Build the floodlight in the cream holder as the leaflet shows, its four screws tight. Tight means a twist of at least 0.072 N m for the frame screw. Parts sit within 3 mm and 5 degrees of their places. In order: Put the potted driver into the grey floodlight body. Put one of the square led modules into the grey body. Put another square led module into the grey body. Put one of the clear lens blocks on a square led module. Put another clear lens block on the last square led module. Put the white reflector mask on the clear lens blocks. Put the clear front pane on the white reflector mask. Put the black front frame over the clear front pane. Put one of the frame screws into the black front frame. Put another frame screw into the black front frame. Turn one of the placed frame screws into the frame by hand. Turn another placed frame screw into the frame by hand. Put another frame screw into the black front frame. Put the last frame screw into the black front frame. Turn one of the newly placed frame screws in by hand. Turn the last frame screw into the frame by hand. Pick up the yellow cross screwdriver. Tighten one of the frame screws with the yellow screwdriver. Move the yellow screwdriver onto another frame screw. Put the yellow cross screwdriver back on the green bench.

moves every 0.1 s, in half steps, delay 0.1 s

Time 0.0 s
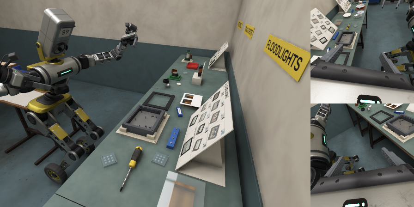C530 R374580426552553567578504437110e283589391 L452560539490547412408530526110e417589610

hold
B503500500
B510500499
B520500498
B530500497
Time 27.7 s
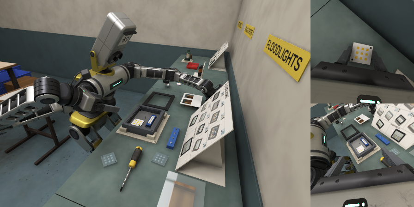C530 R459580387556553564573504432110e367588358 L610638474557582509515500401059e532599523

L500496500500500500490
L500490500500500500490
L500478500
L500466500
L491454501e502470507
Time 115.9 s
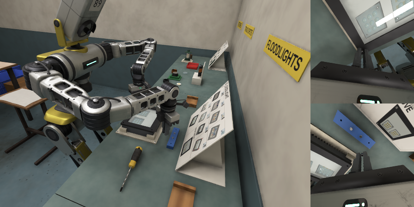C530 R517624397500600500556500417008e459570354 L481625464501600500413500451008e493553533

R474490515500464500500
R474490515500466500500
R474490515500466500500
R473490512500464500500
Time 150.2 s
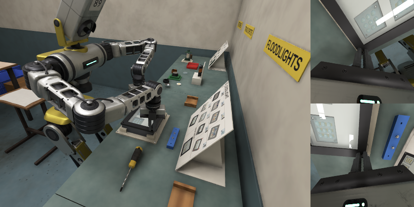C530 R501626405500600500599500490008e456569349 L481626464500600500407500464007e493552532

R499500497499606502500 L498500499499602502500e499492496
R499500497498606499500 L498500499500602500500
R498500499498604499500 L498500499500602500500
R496500499500604500500 L498500499500602500500e501492498
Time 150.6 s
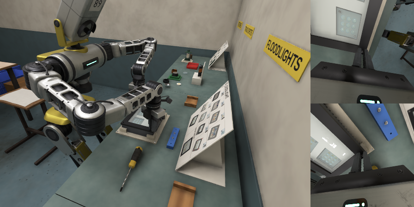C530 R502626405500600500562500421008e455571349 L481626464500600500409500540007e493551532

R496500499500606500500 L498500499501602503500
R496500499499604502500 L498500499501602503500
R498500499499604502500 L498500499500600500500e501492498
R498500499499604502500 L498500499500600500500
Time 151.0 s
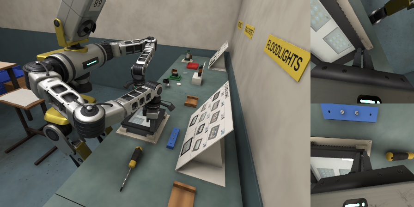C530 R502626405500600500486500401008e455574349 L481626464500600500464500593007e493550531

R497500501500604500500 L497500501500602500500
R497500501500606500500 L497500501499602502500
R497500501500606500500 L497500501501602503500e501490498
R497500501500604500500 L497500501502602501500
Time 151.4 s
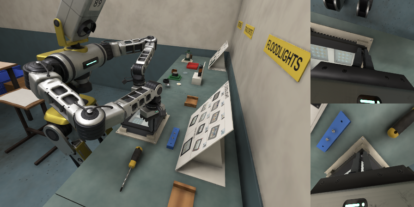C530 R502626405500600500419500441008e455576350 L481626464500600500539500592007e493549531

R497500501502604501500 L497500501502602501500
R497500501502598501500 L497500501500594500500
R499500502500560500500 L497500501500558500500
R499500502500520500500
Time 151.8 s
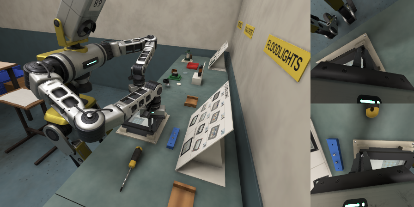C530 R501626405500600500401500515008e454579351 L481626464500600500592500540007e493547531

L498500499502504501500
hold
hold
R499500502500500500512 L498500499499500502513
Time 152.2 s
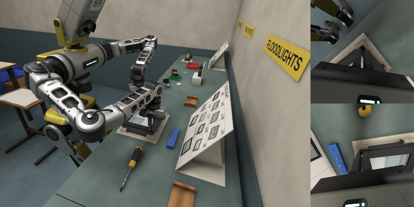C530 R501626405500600500403500524008e454580351 L481626464500600501595499531007e493547530

hold
hold
hold
hold
hold
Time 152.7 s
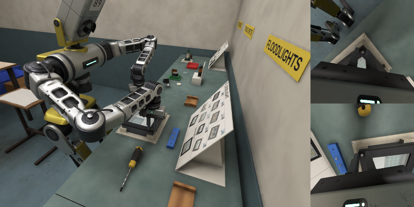C530 R501626405500600500403500524020e454580351 L480626464500600500595500531020e493547530

R501492498 L502492501
R499482497 L503484499500498500500
R494474492500494500500 L510478489500494500500e501482492
R489472482500486500500 L523478476500490500500e506482481
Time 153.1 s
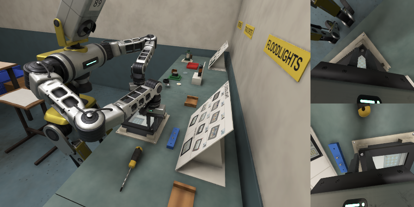C530 R501623405500600500403500523020e454579351 L481623463500600500595500532020e493547531

R480478470500478500500 L540484454500484500500e515488461
R474486462500472500500 L556494438500478500500e521496442
R470494455499466502500 L565502428500474500500e522502431
R469496452499464502500 L569504423500472500500
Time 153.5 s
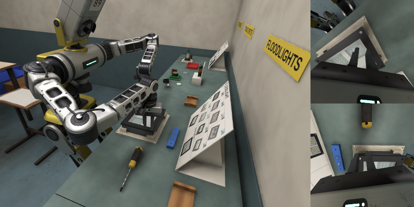C530 R496619397500600500400500505020e451576345 L491621452499600501589500545020e496544522

R469498454500464500500 L569506423499470497500
R469498454500464500500 L569508423499470497500
R469498454500464500500 L571506422498472499500
R469498454500466500500 L571508422500472500500
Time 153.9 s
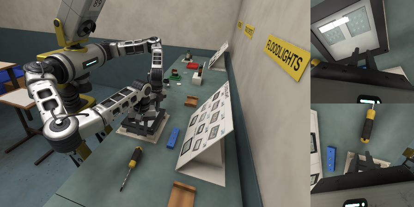C530 R489618387500600500403500477020e442575336 L507622435500600500577500564020e500546506

R472498457499468502500 L571508422501470498500
R474498462499470502500 L574508421499470497500
R481498473500478500500 L567508429499474497500
R488498484500488500500 L555506440499478497500
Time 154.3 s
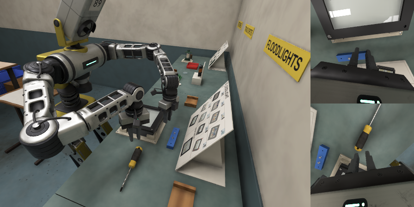C530 R483618378500600500411500455020e433573329 L522624418499600501561500579020e500552487

R496498492 L539502458499484497500
R499500497 L525502474501490498500
R500500500500500500500 L514502490
hold
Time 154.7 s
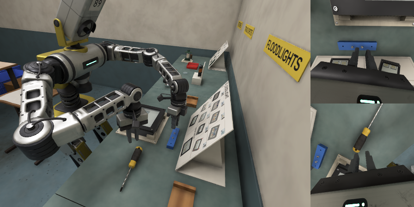C530 R482618377500600500413500451020e430573327 L530624410500600501552500586020e497556472

hold
hold
hold
L502506501
L503516499
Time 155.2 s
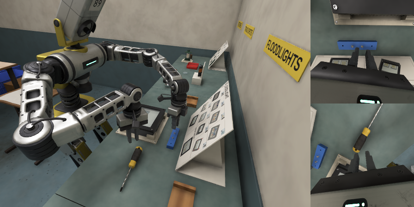C530 R482618376500600500413500451020e430573327 L530624410500600501552499585020e496556472

L503528499
L503536499498500499500
L502536501
L502530501
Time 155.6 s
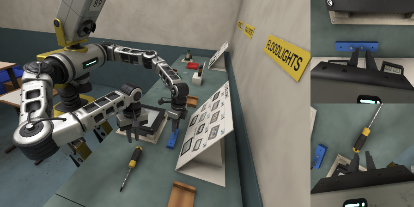C530 R482618377500600500413500451020e430573327 L531630410500600500552500585020e496560471

L500520500
L500510500
L500504500
hold
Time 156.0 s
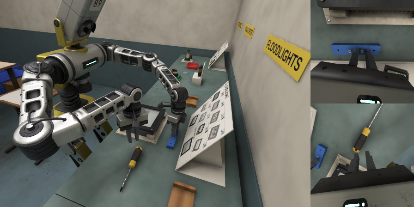C530 R482618377500600500413500451020e430573327 L531635410500600500552500585020e496562471

hold
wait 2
L500500500500500500479
hold
hold
